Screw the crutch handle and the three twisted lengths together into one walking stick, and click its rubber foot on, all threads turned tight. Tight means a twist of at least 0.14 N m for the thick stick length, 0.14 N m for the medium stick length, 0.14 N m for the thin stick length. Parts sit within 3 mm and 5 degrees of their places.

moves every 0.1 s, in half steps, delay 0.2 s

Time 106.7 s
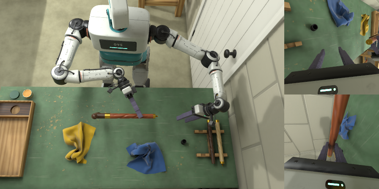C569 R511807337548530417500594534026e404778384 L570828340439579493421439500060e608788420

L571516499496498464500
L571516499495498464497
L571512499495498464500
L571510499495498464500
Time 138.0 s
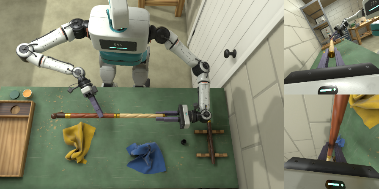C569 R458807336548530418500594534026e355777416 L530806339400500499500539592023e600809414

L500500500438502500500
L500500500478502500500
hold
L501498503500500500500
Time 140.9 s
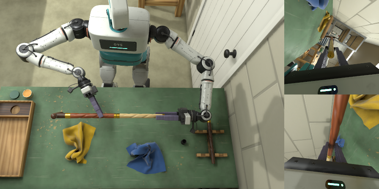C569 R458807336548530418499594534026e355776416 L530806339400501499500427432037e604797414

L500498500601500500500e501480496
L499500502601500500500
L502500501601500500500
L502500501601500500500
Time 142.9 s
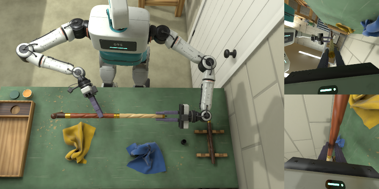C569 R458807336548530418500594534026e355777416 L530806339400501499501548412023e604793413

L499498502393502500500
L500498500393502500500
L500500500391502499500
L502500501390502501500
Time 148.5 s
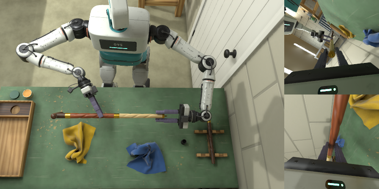C569 R458807336548530418499594534026e355776416 L531806339400501499501573432036e604792413

L500500500594500500481
L500500500558500501500
L499500502511500500500
L499500502460500500500
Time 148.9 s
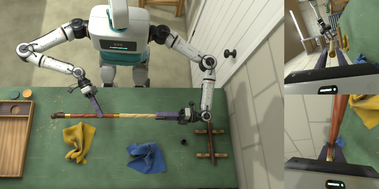C569 R458807336548530418499594534026e355776416 L530806339400501499501600496030e604789412

L499500502419500499500
L500500500401500501500
L500500500397502499500
L500498500397500499500e500506500
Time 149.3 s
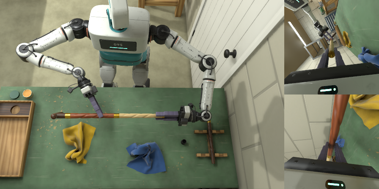C569 R458807336548530418500594534026e355777416 L530806339400501499501591459023e604790413

L501498503399500500500
L502498501399502500500
L500500500399502500500
L500500500399502500500
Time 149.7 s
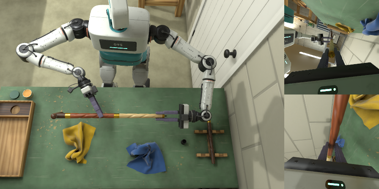C569 R458807336548530418499594534026e355776416 L530806339400501499501545411023e604792413

L501500503399502500500
L501500503399502500500
L501500503397502499500
L500500500397502499500e497508501
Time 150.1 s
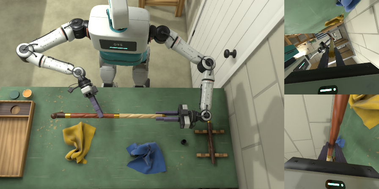C569 R458807336548530418500594534026e355776416 L530806339400501499501461408023e604795414

L500500500399502500500
L500498500399502500500
L502500501404502500500
L502500501441500499500
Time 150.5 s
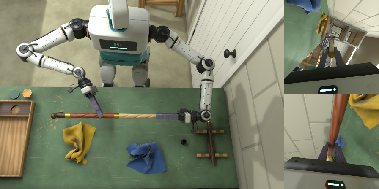C569 R458807336548530417500594534026e355777416 L530806339400501499500408461023e603797414

L502498501478500500500
hold
L500500500
L500500500492500499500
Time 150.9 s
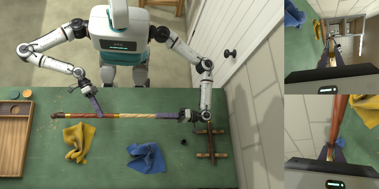C569 R458807336548529417500594533026e355777416 L530806339400501499499400496023e603799414

L500500500455500500500
L499500502423500501500
L499498502442500501500
L500498500478500500500
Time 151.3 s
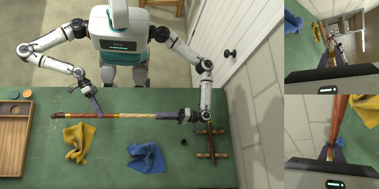C569 R458807336548530418500594534026e355777416 L530806339400501499499402519023e603800414

R499500502502502501500
hold
R500498500
L501500503498500499512
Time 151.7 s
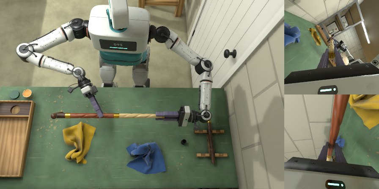C569 R458807337548530418500594534026e355777416 L530806339400501499499406535023e602801414

hold
hold
L500500500
hold
hold
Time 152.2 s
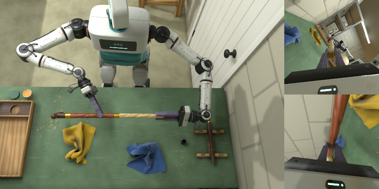C569 R458807337548530418500594534026e355776416 L531806339400501499499406535025e602801414

L502500501500500500521
L513498501
L530500501
L553500501501500498500
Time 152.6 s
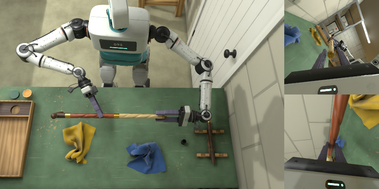C569 R458807336548531418499594535026e355776416 L531806339400501499499407536056e602801414

L568504500500498496500
L566510500501496487500
R497498501 L555516497502494477500
R489498502 L543518495502492471500
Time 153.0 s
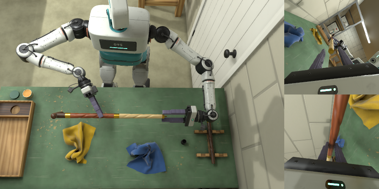C569 R458807336548531418500594535026e355776416 L541806339400502499497407536056e603800415

R476498502 L532522495502492467500
R460496500 L530526494501490464500
R449496500 L532526495501490464500
R455498500 L536524496503490465500
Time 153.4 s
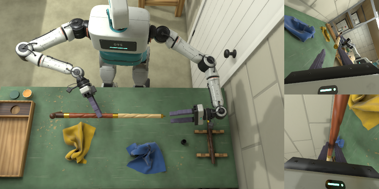C569 R455807337548531418499594535026e353776418 L551811338403523493476409533056e606795417

R470498499 L540526496503490465500
R487498499 L544528496503490465500
R497498501 L548528497503490465500
R499498502 L549528500503490465500
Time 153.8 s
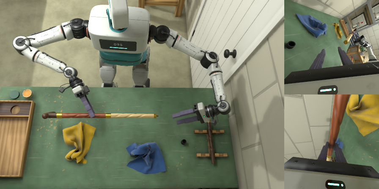C569 R447807336548531418499594534026e348777427 L558816337412545488453417530056e608790420

L551526500501490464500
L554524499501490464500
L556524500503490465500
L559526501503490465500e506480511
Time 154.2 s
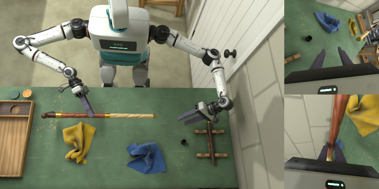C569 R446807336548531418500594535026e348777428 L570823336431570482428435523056e610787423

L563524503503490465500e505484515
L562522505503490465500
L564522505503490465496
L564520505501490464500
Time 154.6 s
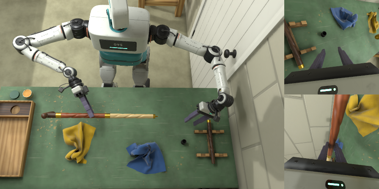C569 R446807336548531418500594535026e348777428 L583828336454586479411456516056e611783425

L566518508501490464490
L567516509503490465500
L567514509503490465494
L566512508502490467500
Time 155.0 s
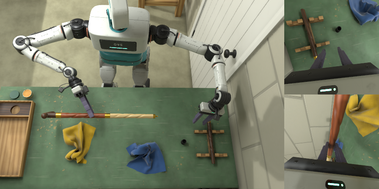C569 R446807336548531418500594535026e348777428 L596832338477595477403478509052e612782427

L559510508502492471500
L542508507502494479500
L524506505501496485500
L512504502
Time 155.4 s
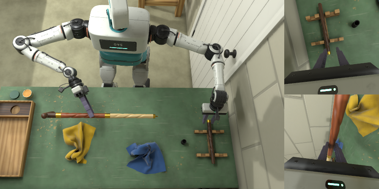C569 R446807336548531418500594535026e348777428 L612835339506598479400506501040e612782428

hold
hold
hold
L501510498
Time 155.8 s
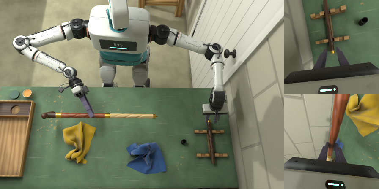C569 R446807336548531418500594535026e348777428 L615836340513597480401513499040e612782428

L504524495
L505538491500498500500
L506544489
L505544491
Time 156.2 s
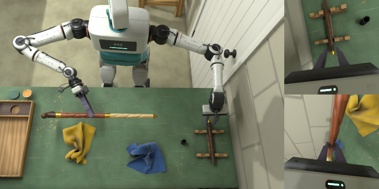C569 R446807336548531418500594535026e348777428 L616840339513597480401513499040e612783428

L507540492
L505530493
L501520496
hold
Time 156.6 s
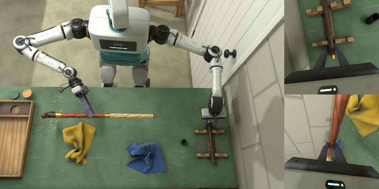C569 R446807336548531418500594535026e348777428 L617848337513597480401513498040e611785426

L500502500
hold
L500500500500500500461
hold
L500500500
hold
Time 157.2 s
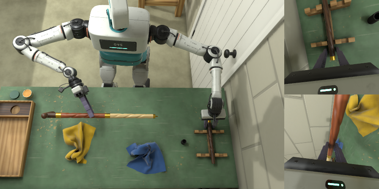C569 R446807336548531418500594535026e348777428 L617851337513597480401513498040e611786426

hold
hold
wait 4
L502496507
L501488515
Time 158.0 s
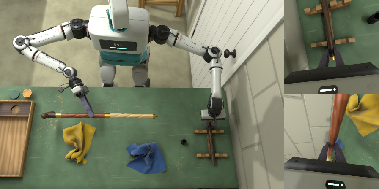C569 R446807336548531418500594535026e348777428 L617851337513597480401513498022e611786426

L498476527
L499466536
L498456540
L497446537499498502500
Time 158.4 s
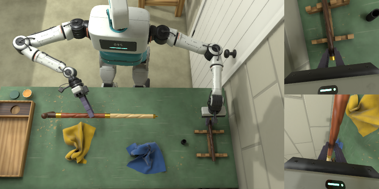C569 R446807336548531418500594535026e348777428 L617848341513597480401513498022e612785429

L487444527499492502500
L477446515497484501500
L464452504497476503500
L455458496496470505500
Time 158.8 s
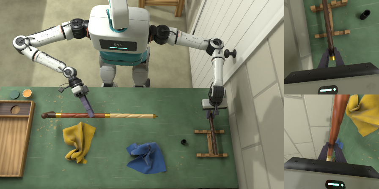C569 R446807336548531418500594535026e348777428 L615836348513597479401512494022e614782436

L448462491495466507500
L447464488493466506500
L449464489493466506500
L448464491493466506500e489492466
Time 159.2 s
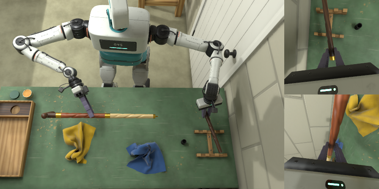C569 R446807336548531418500594535026e348777428 L605827347514597479405508470022e613781432

L448466491494466504500e488492463
L450472490494466504500e486494463
L452480490493466506500e485496466
Re499500502 L456484492495466507500e486494469
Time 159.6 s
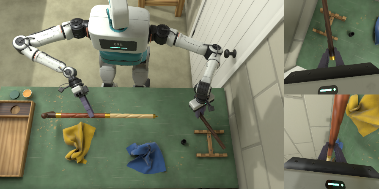C569 R446807336548531418499594535026e348777428 L593820345517596479416503446022e611780425

L456486492493466506500
L456488492493466506500
L456488492494466504500
L456488492494466504500
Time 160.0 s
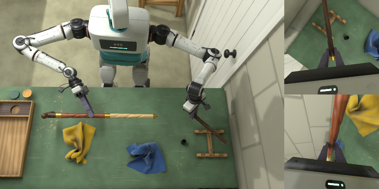C569 R446807336548531418500594535026e348777428 L585817343517596480431497428022e608779418

L455488494493466506500e481490471
L455488494495466507500e479480471
L456488492495466507500e477476470
L458488493494466504500e480476475
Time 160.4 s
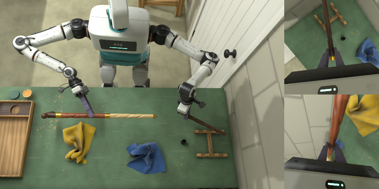C569 R446807336548531418500594535026e348777428 L574814341519596481456491411022e603778410

L458488493494466504500e479474477
L456486492493468506500e477474476
L453488493494470504500e476472478
L455492496497474503500e472468477
